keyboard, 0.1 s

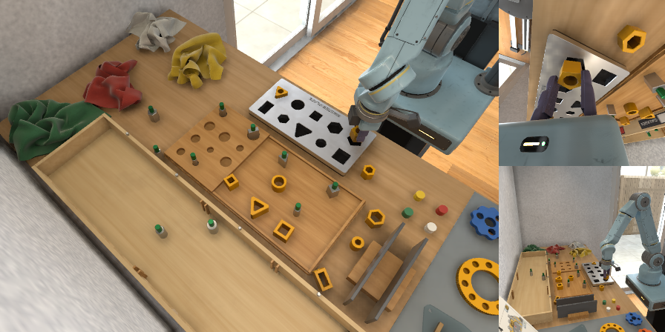R 246 676 467, 0 100 -1, -3 -1 -100, 35. Base. Camera 737, -3 87 50, 100 3 0

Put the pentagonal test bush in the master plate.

> a1 f1 s1 x35
